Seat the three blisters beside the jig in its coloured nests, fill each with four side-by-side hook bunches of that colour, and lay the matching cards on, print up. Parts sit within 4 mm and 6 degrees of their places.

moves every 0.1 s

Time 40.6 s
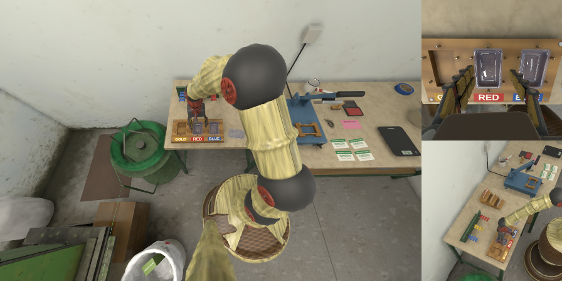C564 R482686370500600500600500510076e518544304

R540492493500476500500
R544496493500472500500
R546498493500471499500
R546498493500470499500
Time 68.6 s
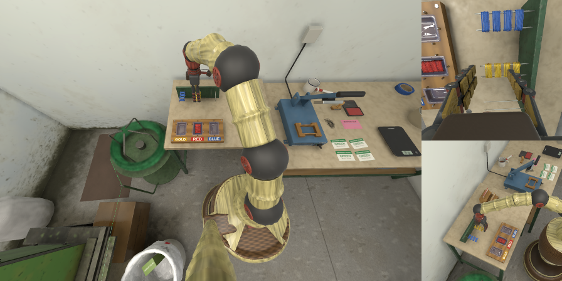C564 R477672417500600500499500600066e515559328

R502513499
R501509499
R501504495
R501501490
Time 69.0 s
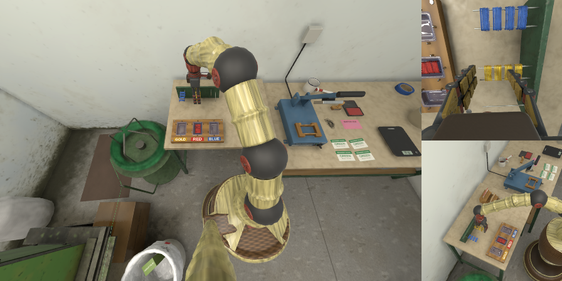C564 R477676416500600500498500600066e514560329

R501501484
R501501480
R501501484
hold
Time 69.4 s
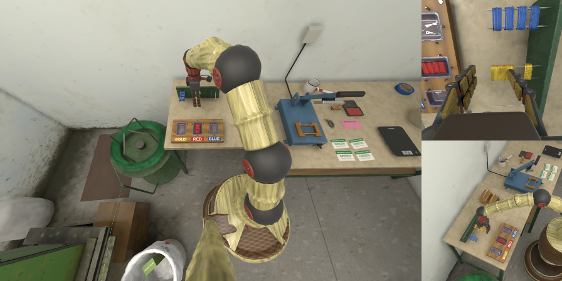C564 R477676411500600501498499600066e515557325

hold
hold
R501497498
R501494499
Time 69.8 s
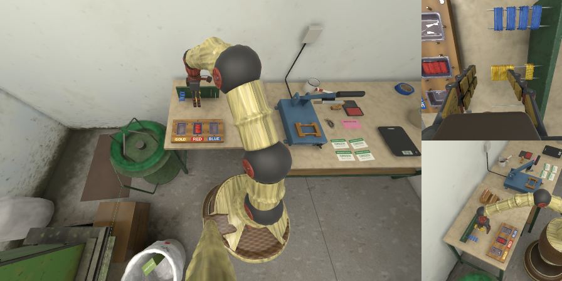C564 R477676411500600501498499600066e515557325

R501494509
R501496519
R501502516
R501506506
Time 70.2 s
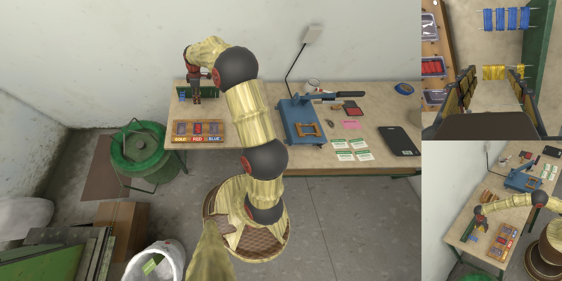C564 R477676416500600500498500600066e514560329

R501504498
hold
R501498497
hold
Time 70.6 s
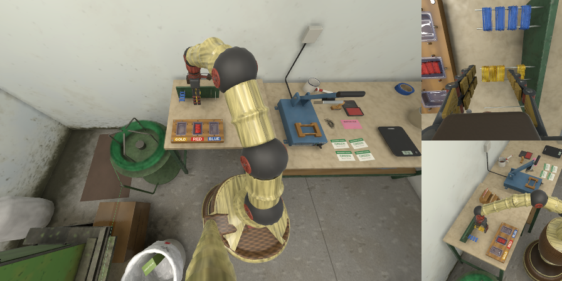C564 R477677416500600500498500600066e514560329

R501499499500500500481
hold
hold
hold
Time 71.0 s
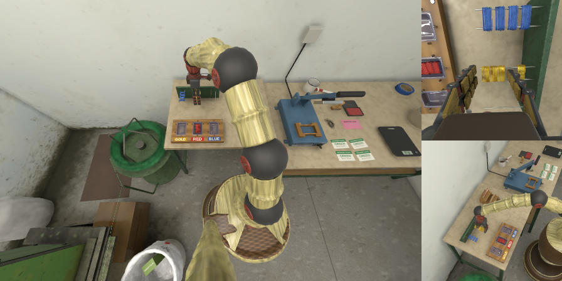C564 R477677416500600500498500600061e514560329

hold
hold
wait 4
R501497498
R501496497
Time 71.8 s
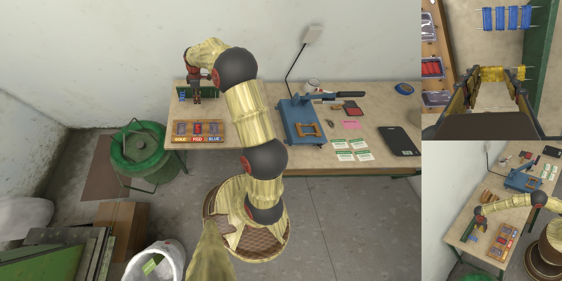C564 R477677415500600500498500600049e514560329

R501496492
R502497487
R502498482
R501498477
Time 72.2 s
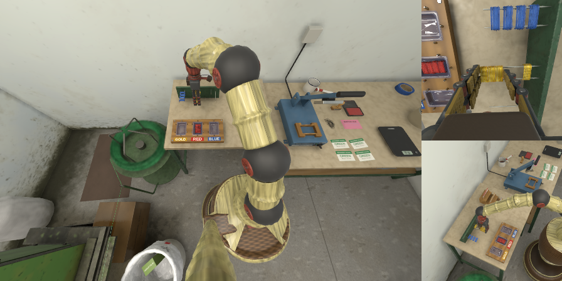C564 R477677411500600500498500600049e515557325

R501498473
R500498469
R496500465
R488501461
